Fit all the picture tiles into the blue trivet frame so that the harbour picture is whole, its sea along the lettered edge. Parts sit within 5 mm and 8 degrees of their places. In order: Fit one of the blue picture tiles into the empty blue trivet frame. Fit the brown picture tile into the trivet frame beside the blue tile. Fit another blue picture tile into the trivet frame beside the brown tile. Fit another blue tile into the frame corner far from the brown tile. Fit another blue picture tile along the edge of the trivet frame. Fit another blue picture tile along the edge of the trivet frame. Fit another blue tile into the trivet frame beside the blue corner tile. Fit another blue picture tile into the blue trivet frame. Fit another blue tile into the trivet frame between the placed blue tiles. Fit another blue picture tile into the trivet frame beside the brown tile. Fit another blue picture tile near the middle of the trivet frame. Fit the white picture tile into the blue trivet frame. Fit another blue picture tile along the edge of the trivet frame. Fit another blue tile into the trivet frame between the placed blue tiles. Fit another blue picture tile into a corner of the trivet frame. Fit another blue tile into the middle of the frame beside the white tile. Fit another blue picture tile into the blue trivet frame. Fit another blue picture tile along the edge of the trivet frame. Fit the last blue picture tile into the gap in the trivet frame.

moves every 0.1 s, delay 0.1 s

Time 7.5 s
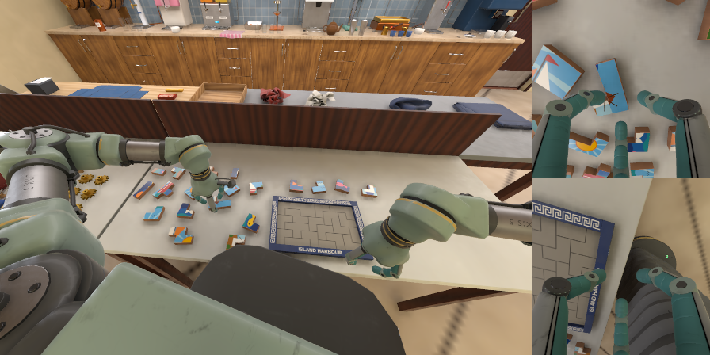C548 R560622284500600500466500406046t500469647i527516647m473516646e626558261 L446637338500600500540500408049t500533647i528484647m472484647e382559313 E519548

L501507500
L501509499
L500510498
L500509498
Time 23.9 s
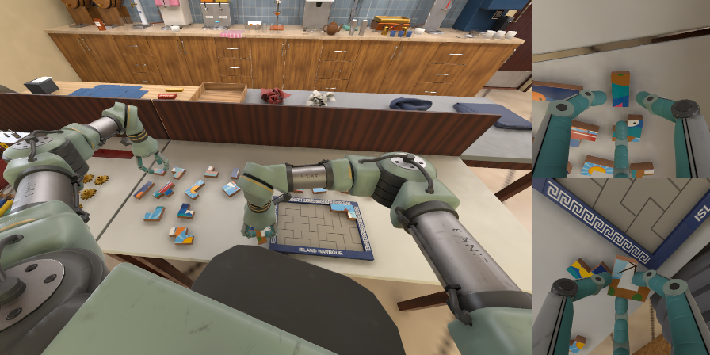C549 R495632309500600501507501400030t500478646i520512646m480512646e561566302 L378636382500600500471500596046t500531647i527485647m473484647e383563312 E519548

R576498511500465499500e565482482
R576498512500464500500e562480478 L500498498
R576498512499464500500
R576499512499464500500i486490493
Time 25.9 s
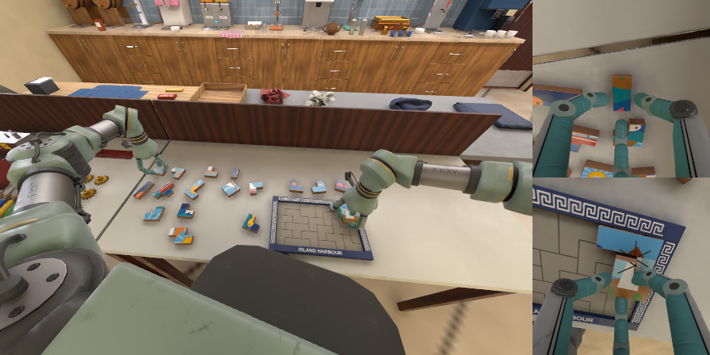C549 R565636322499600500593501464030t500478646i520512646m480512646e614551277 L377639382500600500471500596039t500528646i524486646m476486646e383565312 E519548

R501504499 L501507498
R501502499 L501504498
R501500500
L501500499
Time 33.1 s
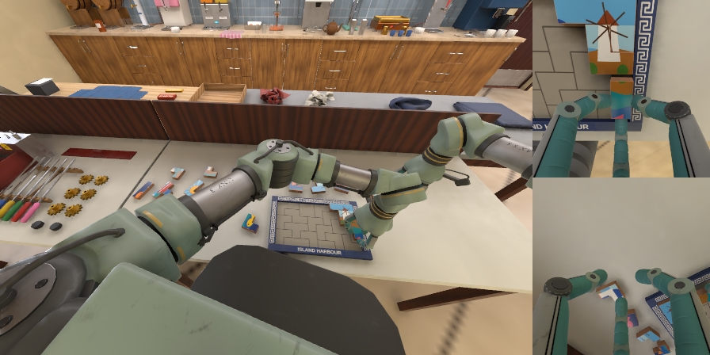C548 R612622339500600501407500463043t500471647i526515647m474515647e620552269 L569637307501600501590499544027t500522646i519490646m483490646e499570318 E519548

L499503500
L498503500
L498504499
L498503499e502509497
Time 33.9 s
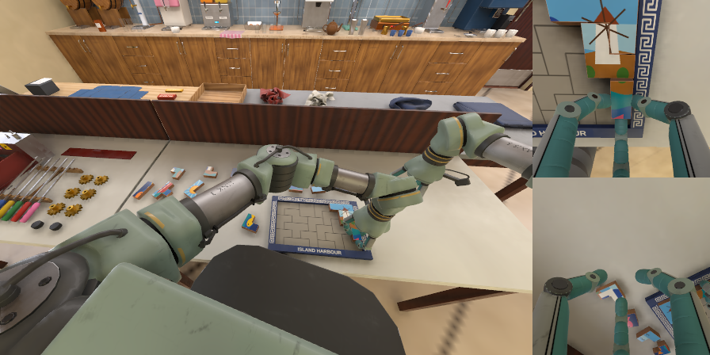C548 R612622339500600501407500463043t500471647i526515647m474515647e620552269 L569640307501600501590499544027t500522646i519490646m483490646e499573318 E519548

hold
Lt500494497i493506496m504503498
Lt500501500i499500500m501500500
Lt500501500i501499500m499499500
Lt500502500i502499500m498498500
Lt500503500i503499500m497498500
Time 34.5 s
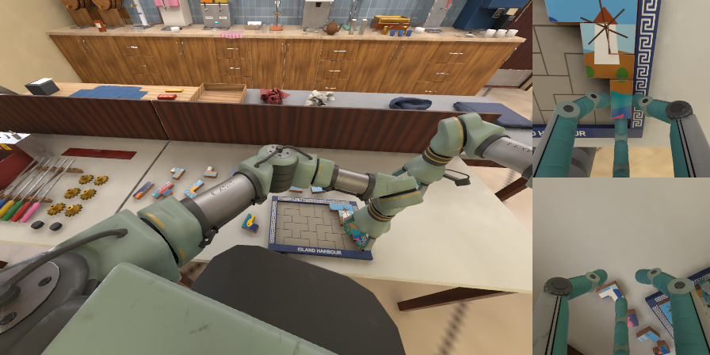C548 R612622339500600501407500463043t500471647i526515647m474515647e620552269 L569640307501600501590499544030t500524646i521488647m481489646e500573318 E519548

Lt500503500i503499500m496498500
Lm496498500
Li501499500
Lt500501500i501499500m498499500
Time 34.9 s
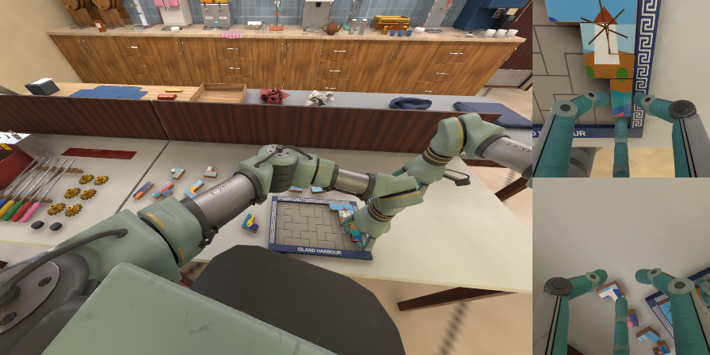C548 R612622339500600501407500463043t500471647i526515647m474515647e620552269 L569640307501600501590499544037t500527647i524487647m477487646e500573318 E519548

hold
L499496499
L499492499
R496499500 L497487499
R491500502 L495483500
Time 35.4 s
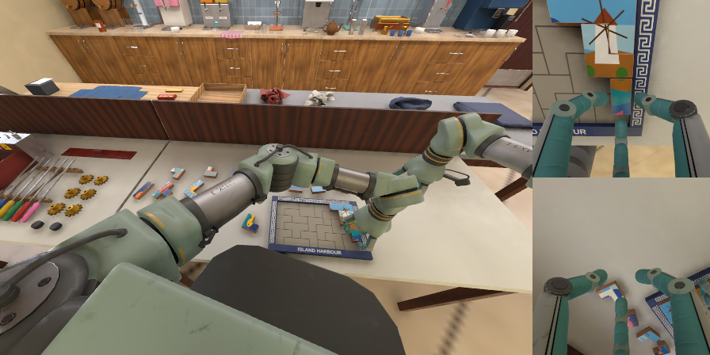C548 R612622339500600501407500463043t500471647i526515647m474515647e620552269 L569639307501600501590499544040t500528647i525486647m476486646e500572318 E519548

R475503507 L479483503
R455508514 L456486506500501500500
R435513521 L433490510
R421516526 L420494511500502500500
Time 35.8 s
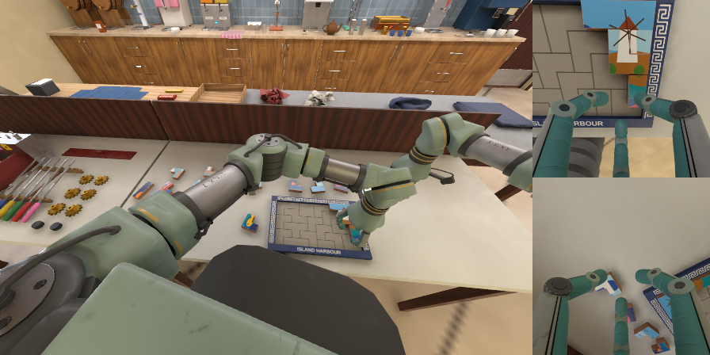C548 R602624343500600501407500463043t500471647i526515647m474515647e616553273 L560634309501600502590498543040t500528647i525486647m476486646e493569323 E519548

R415517528 L415498511e426503530
R414517528500500500500 L415499510499502501500e423503524
R418516526 L416500510499502501500e423502517
R423513524 L417499510499502501500e419497512
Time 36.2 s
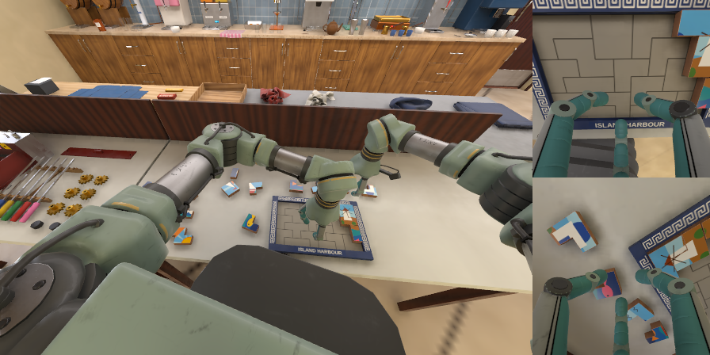C549 R573630353501600500407500463043t500471647i526515647m474515647e602558286 L531633313502600501591498541040t500528647i525486647m476486646e468569334 E519548

R438511519 L416500510499502501500e417496505
R458508512 L416501511499502501500e415495498
R479505506 L420502510500502501500e418496491
L426505509500502501500e423496485
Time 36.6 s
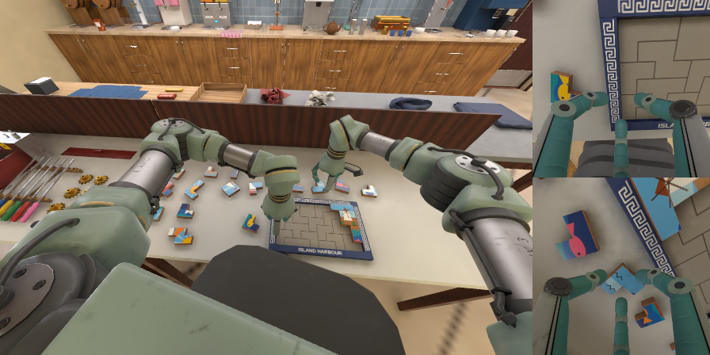C549 R552635359501600500407500463043t500471647i526515647m474515647e584562296 L501633317501600501592499539040t500528647i525486647m476486646e438568336 E519548

L441506507
L461506504
R501499498 L480504502500501501500
L493502500
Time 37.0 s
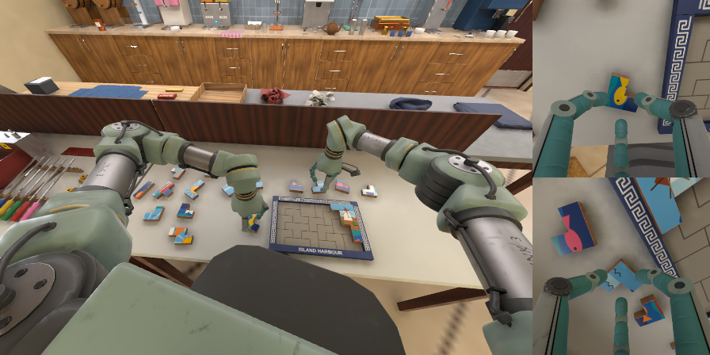C549 R551635360500600500407500463043t500471647i526515647m474515647e582563297 L481636319501600500593499538040t500528647i525486647m476486646e413566331 E519548

hold
hold
hold
hold
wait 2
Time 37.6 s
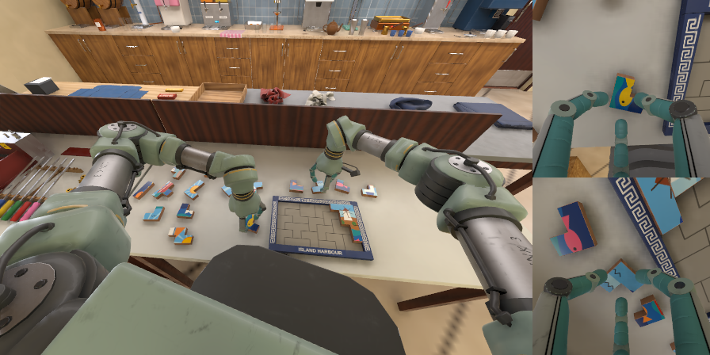C549 R551635360500600500407500463043t500471647i526515647m474515647e582563297 L480636319500600500593500537040t500528647i525486647m476486646e411566330 E519548

R502498498 L502499499
L503499499
R502498498
hold
R501499498
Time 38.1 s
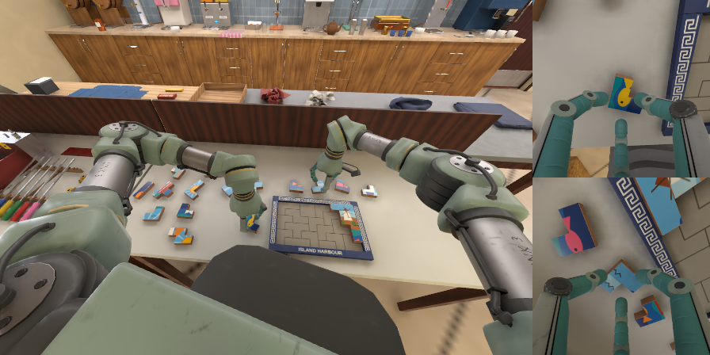C549 R551635360500600500407500463043t500471647i526515647m474515647e582563297 L480636320500600500593500537040t500528647i525486647m476486646e412566331 E519548

L500498498
Lt500502500i501499500m498499500
L500502498
L499506498
L499510498
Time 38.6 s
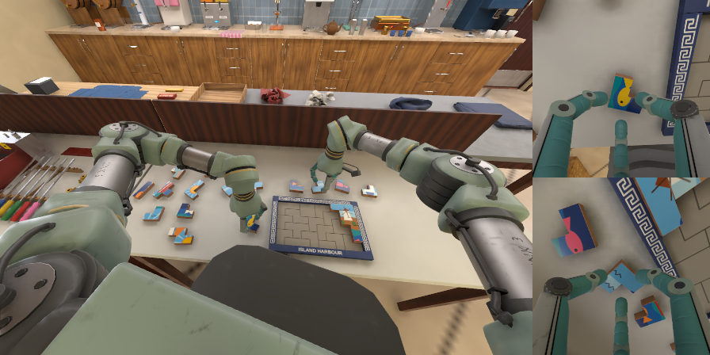C549 R551635360500600500407500463043t500471647i526515647m474515647e582563297 L480637319500600500593500537043t500530647i525486647m475485646e412567331 E519548

L499511499
L500510499
L501509499
L501506498
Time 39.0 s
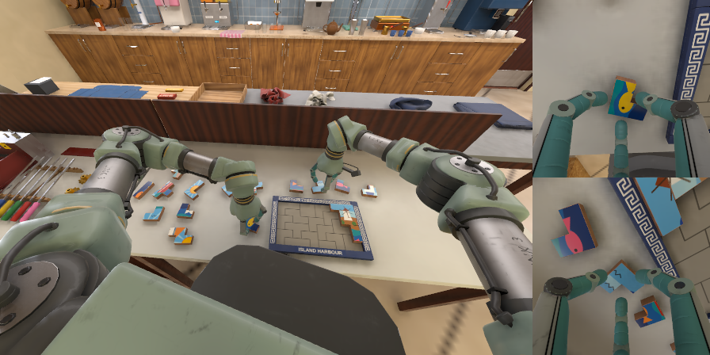C549 R552635360500600500407500463043t500471647i526515647m474515647e582563297 L480641319500600500593500537043t500530647i526486647m474485646e412569330 E519548

hold
L500501499
hold
L500499499
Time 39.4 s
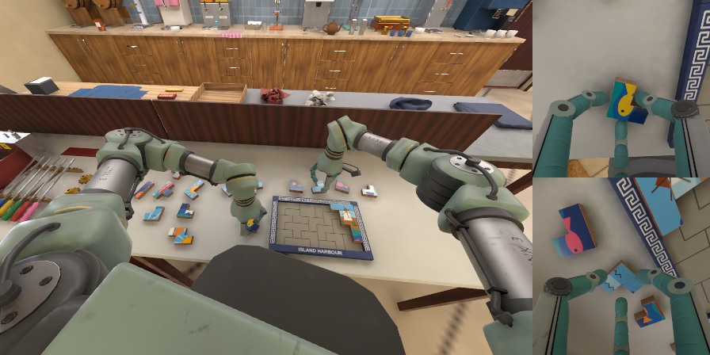C549 R552635360500600500407500463043t500471647i526515647m474515647e582563297 L480642319500600500593500537043t500530647i526486647m474485646e412570330 E519548

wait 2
Lt500495500i495503499m504502500
hold
Lt500495500i495503500m504502500
Lt500495500i496502500m504502500
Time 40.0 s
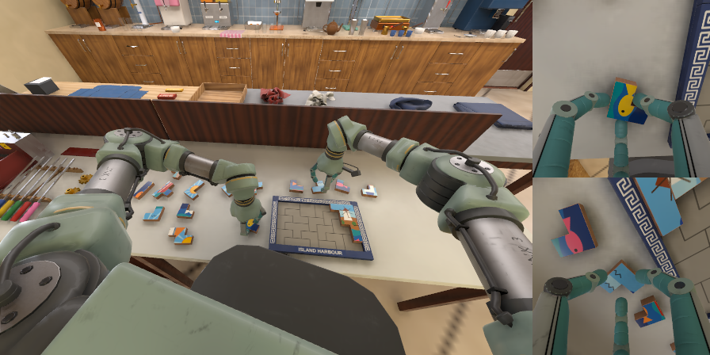C549 R552635360500600500407500463043t500471647i526515647m474515647e582563297 L480642319500600500593500537035t500526647i522488646m477487646e412570330 E519548

Lt500499500i500499500m504503500
Lt500498499i497502499m502502499
Lt500494497i491506496m507505496
Lt500489495i485509493m512507494
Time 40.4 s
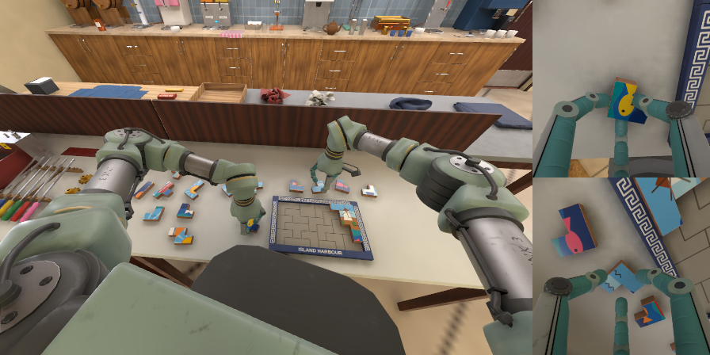C549 R552635360500600500407500463043t500471647i526515647m474515647e582563297 L480642319500600500593500537033t500524647i521488647m479488647e412570330 E519548

L501497499t500488495i484509492m514508493
L501491499i486509493
L501484498
L502478498500502500500
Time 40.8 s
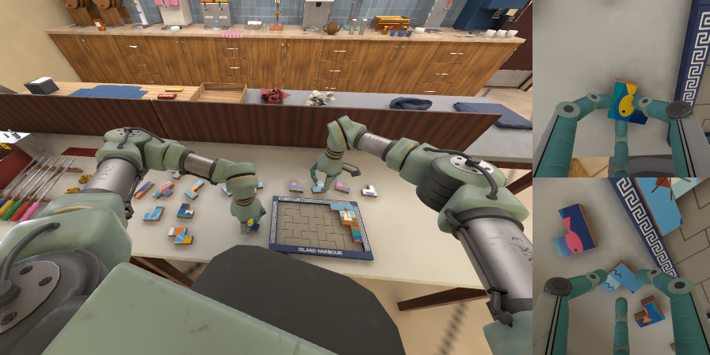C549 R551635360500600500407500463043t500471647i526515647m474515647e582563297 L480641319500600500593500537030t500523646i519489646m480488646e412570330 E519548

L507476497500508500500
L519479494500523500500
L530485491500536500500
L538492488500546501500
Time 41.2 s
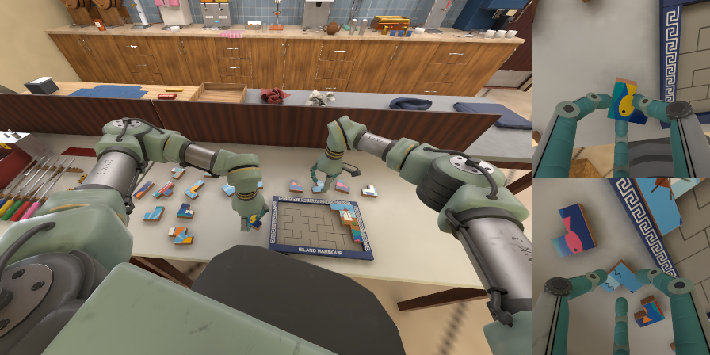C549 R552635360500600500407500463043t500471647i526515647m474515647e583563297 L484634318500600500598499521030t500523646i519489646m480488646e415565332 E519548

L540497488500549501500
L541499488500550500500
L539501488500549500500
L536502488500546500500
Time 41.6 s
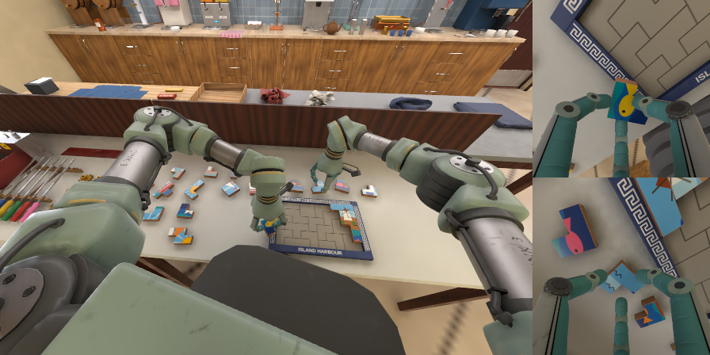C549 R551636360500600500407500463043t500471647i526515647m474515647e582563297 L498633314500600500592500461030t500523646i519489646m480488646e431560337 E519548

L531503490500539500500
L521504493500527499500
L512503496500515499500
hold
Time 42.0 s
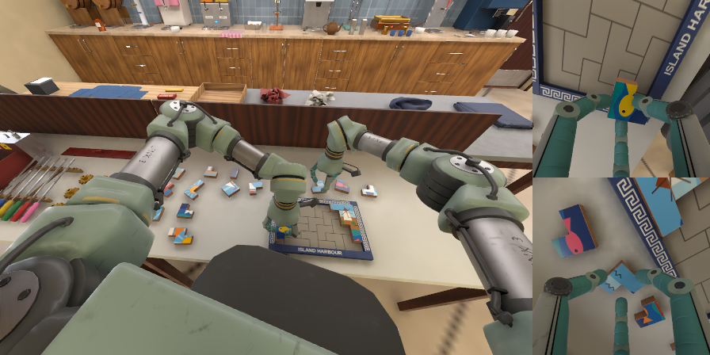C549 R551635360500600500407500463043t500471647i526515647m474515647e582563297 L508635312500600500566500425030t500523646i519489646m480488646e446557338 E519548

Li487510493m513507494
hold
L500499499500500500500
hold
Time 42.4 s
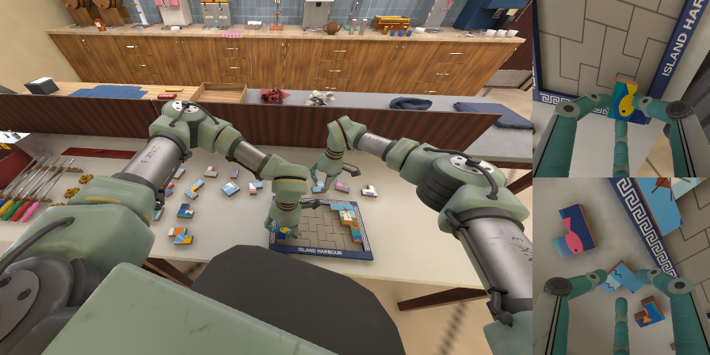C549 R551635360500600500407500463043t500471647i526515647m474515647e582563297 L509635311500600500564500423030t500523646i520489646m480488646e447557338 E519548

hold
R500503498 L500502498500500499500
R499507497 L500506498
R499511497 L499508498
R499511498 L499508499
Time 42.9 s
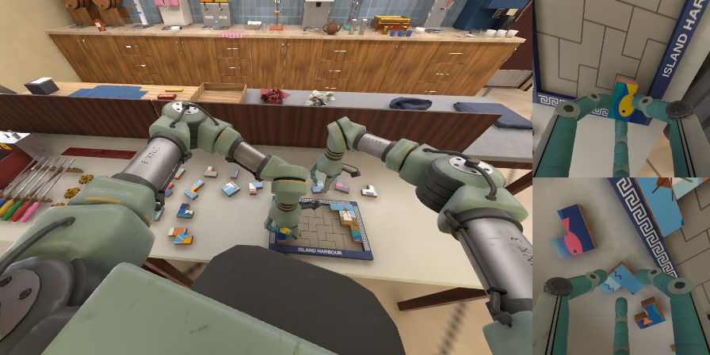C549 R551637359500600500407500463043t500471647i526515647m474515647e582564297 L509636311501600500564499423030t500523646i520489646m480488646e447558338 E519548

R500510499 L500505499
R500508499 L500504499
R500505498 L500502499
R500503498 L499502499
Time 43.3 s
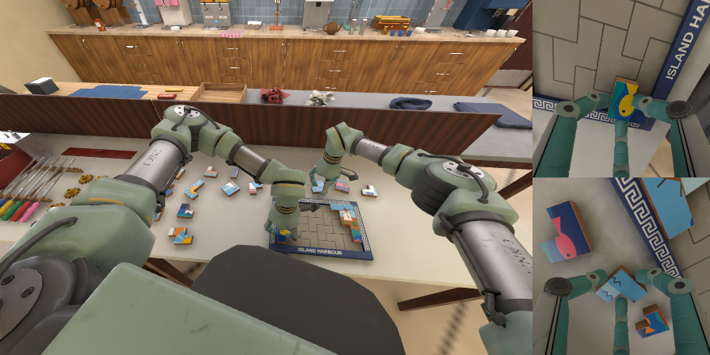C549 R551641359500600500407500463043t500471647i526515647m474515647e581566297 L509639311501600500564499423030t500523646i520489646m480488646e447560338 E519548

hold
L498500499
hold
hold
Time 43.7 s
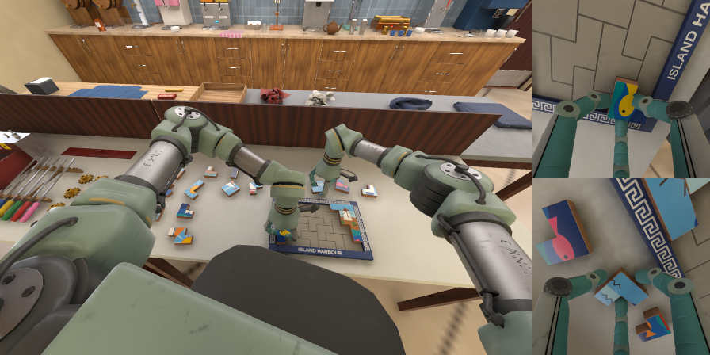C549 R551642359500600500407500463043t500471647i526515647m474515647e581567297 L508640311501600500564499423030t500523646i520489646m480488646e446561338 E519548

hold
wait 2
Rt500505500i495497500m505497500 Lt500494498i493505497m506504498
Lt500499500i499500500m501500500
Rt500505500i495497500m506497500 Lt500501500i501499500m499499500
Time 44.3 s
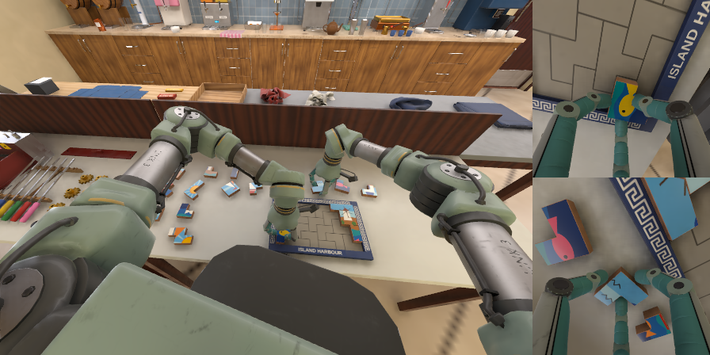C549 R551642359500600500407500463038t500473647i523514647m476514647e581567297 L508640311501600500564499423031t500524646i520489646m480488646e446561338 E519548

Rt500505500i495497500m506497500 Lt500503500i502499500m498499500
Rt500501500i498499499m502498499 Lt500504500i503499500m497498500
Rt500505498i493496497m508495496
Rt500510496i487492494m513492493 Li503498500m498499500
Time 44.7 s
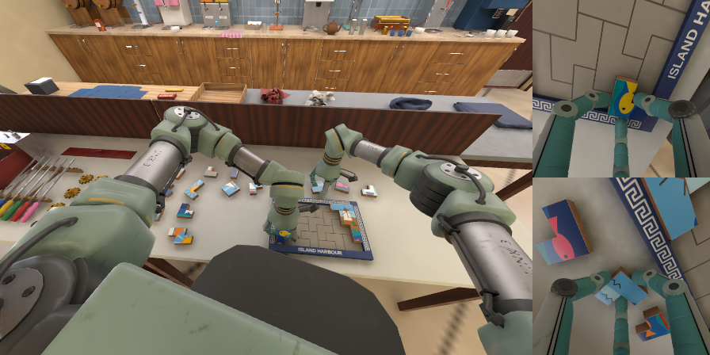C549 R551642359500600500407500463033t500476647i521512647m479512648e581567297 L508640311501600500564499423037t500528647i523488647m477487646e446561338 E519548

Rt500513494i484491492m516491491 Lt500501500m498499500
Rm516491492
hold
R499495498 L500496499
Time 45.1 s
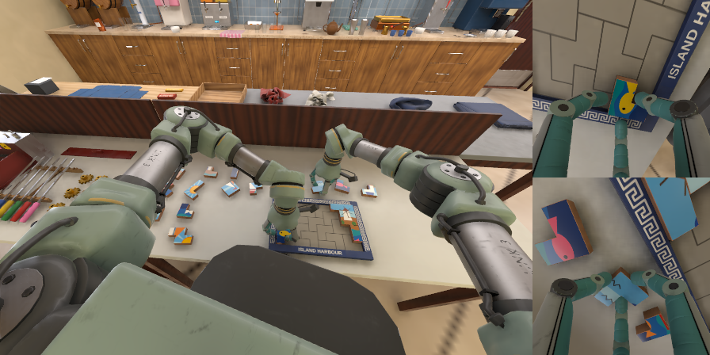C549 R551642359500600500407500463030t500477646i520511646m480512646e581567297 L508640311501600500564499423041t500529647i525486647m475485646e446561338 E519548

R499490498m515491493 L500492499
R500483498500499500500 L499487500
R500477498500497500500 L498484501
R499475495500487500500 L490483514501499500500t500501500
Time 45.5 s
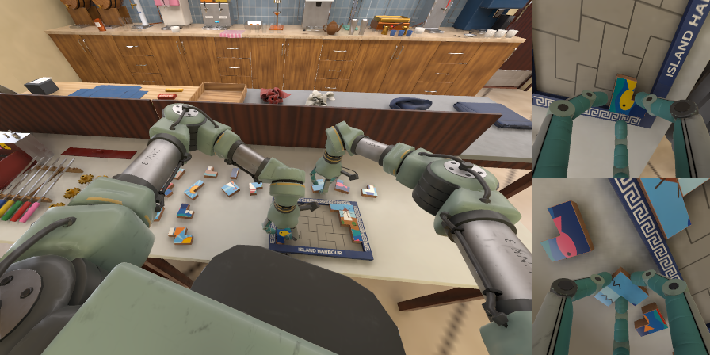C549 R551639359500600500407500462030t500477646i520511646m480512647e581565297 L508637311501600500564499423042t500529647i525486647m475485646e446559338 E519548

R498479490500470500500 L478486533501497500500i501499500
R497487485500455500500 L466490552500495500500m499500501
R496493483500446500500 L458495561500494500500
R495497483500443500500 L456497565500493500500
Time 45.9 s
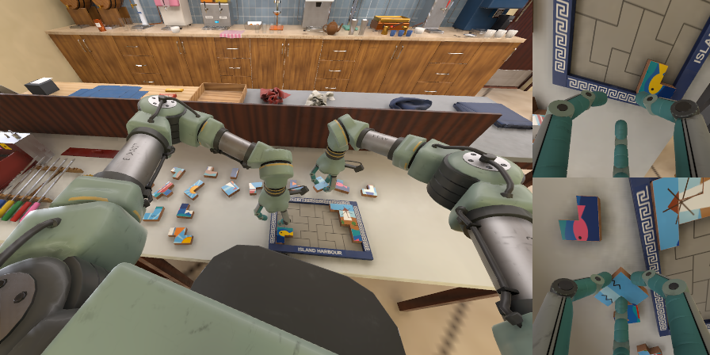C549 R550632356500600500429500430030t500477646i520511646m480512647e585560296 L500633325501600500567500426044t500530647i526485647m474485647e436554338 E519548

R495498483499442500500 L456499565500493500500
R496499482499441500500 L457499566500493501500
R497498482500441501500 L457498565500494501500
R497499482500441501500 L457499565501494501500
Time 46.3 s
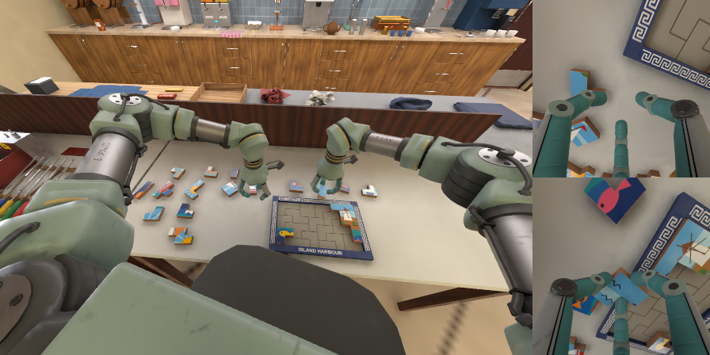C549 R549632350501600500494500400030t500477646i520511646m480512647e589556295 L484633349501600500573499432044t500530647i526485647m474485647e419552334 E519548

R496498482500442501500 L457500565501494500500
R496498482500442500500 L458502563501493501500
R496498482500442500500 L461504558500494501500
R496499482500441500500 L469505546501495501500
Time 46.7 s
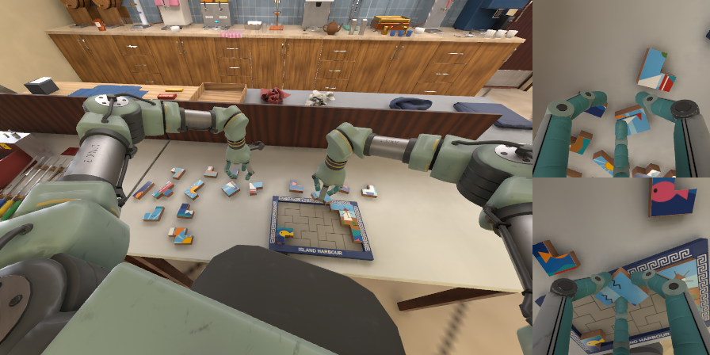C549 R547632344500600500562500422030t500477646i520511646m480512647e592553293 L468633372500600500579499438044t500530647i526485647m474485647e414552332 E519548

R496500482500441500500 L480505530501497500500
R497501483500444500500 L490503515
R497502484500448500500 L496501505
R498503487500458501500
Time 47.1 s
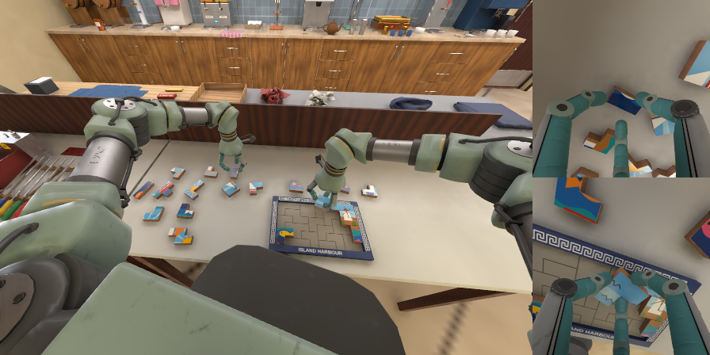C549 R546633338500600500598500482030t500477646i520511646m480512647e594549292 L461636383500600500581499441044t500530647i526485647m474485647e415554333 E519548

R498504490500471501500
R499503495500484500500i484493493
R500501497
hold
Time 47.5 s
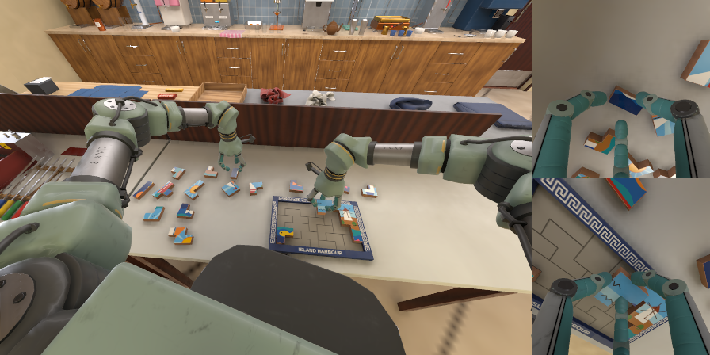C549 R545634335500600500599500517030t500477646i520512646m480512647e594548292 L461636383500600500581500441044t500530647i526485647m474485647e415554333 E519548

hold
R500501500 L500502499i499500500m501501500
R500503500 L500506499t500496499i495503498m506503498
R500504500 L500510499t500499500i499500500m501501500
R500504499 L501511499t500495499i495503498m506503498
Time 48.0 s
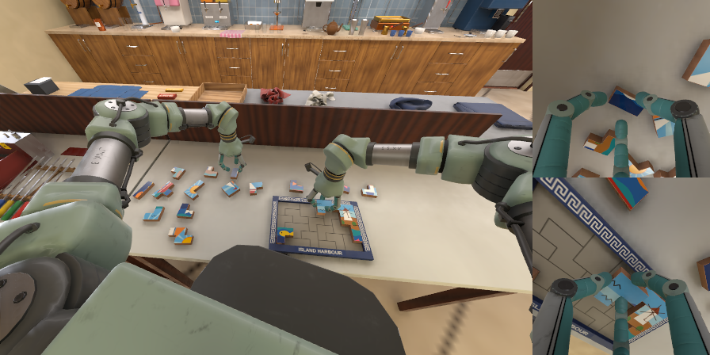C549 R545635336500600500598500518030t500477646i519512646m480512647e594549292 L460637384500600500581500441041t500529646i525486646m476486647e416555333 E519548

R500503499 L501510498t500500501i501500501m499499501
R500504498 L501508498
R501503499 L500505498t500502500i502499501
R501504498 Lt500501500m498499500
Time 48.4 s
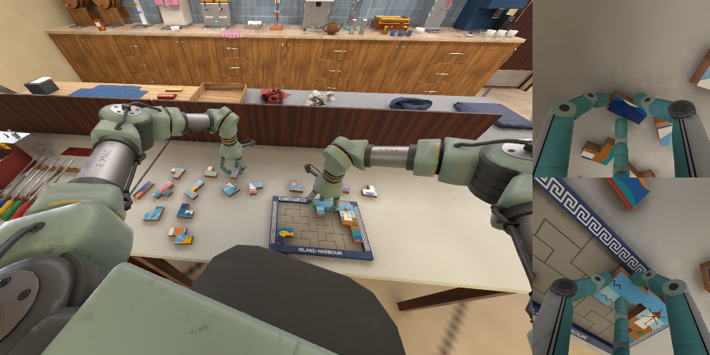C549 R545637336500600500598500517030t500477646i519512646m480512647e593550292 L460641383500600500581500441038t500527647i524487646m477487647e416557333 E519548

R500503499
R500504499
R501502500501499500500
hold
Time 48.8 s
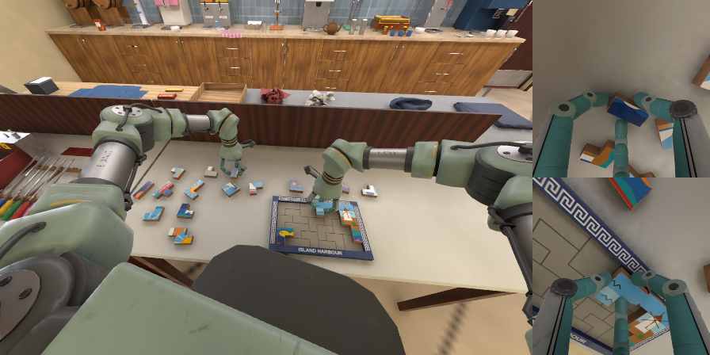C549 R545639336500600500598500517030t500477646i519512646m480512647e593551292 L460642383500600500581500441040t500528647i524486647m476486647e416558333 E519548

hold
R501498499
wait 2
Rt500505498i492496497m508495497 L501499499t500494500i496502500m504503500
Rt500499500i499500500m501500500
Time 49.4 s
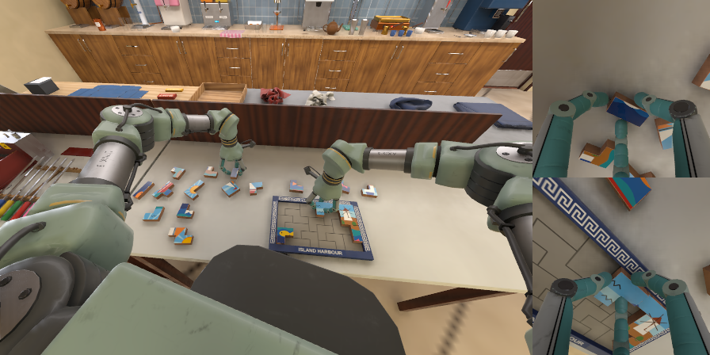C549 R545639336500600501598500518030t500477646i519512646m480512647e593552292 L460642383500600500581500441040t500528647i524486647m475486647e416558333 E519548

Rt500499500i501501500m499501500 Lt500494500i496502500m504503500
Rt500498500i502501500m498501500 Lt500494500i496502500m505502500
Rt500497500i503502500m497502500 Lt500500499i496502500m501500500
Rt500495500i505502499m496502499 Lt500498499i499501499m502502499
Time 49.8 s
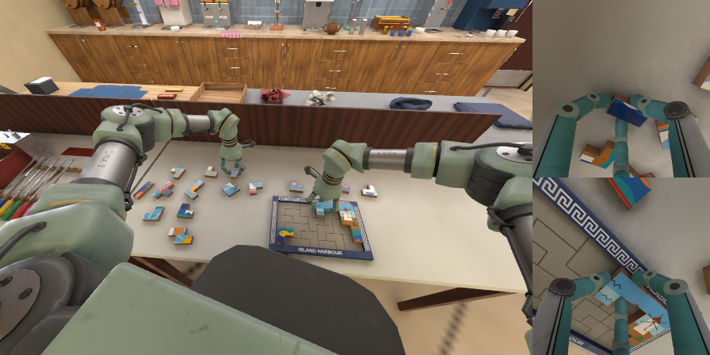C549 R545639336500600501598500518034t500475646i521513647m478513647e593552292 L460642384500600500581500441031t500522647i520488647m479488647e417558333 E519548

Ri504502500 L500499498t500493497i493504497m508505496
Lt500488495i489507494m514509493
Lt500486495i485508493m516510492
Li486508493
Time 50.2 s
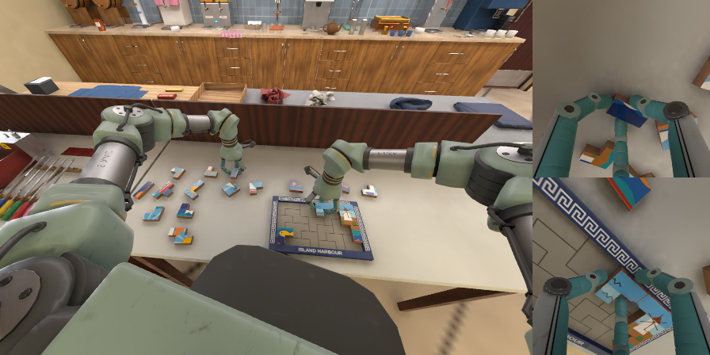C549 R545639336500600501598500518043t500471646i525515647m474515646e593552292 L460643384500600500581500441028t500521646i519489646m480488646e417558333 E519548

Lt500488495
Lm515511492
hold
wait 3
R500497499 L501495499
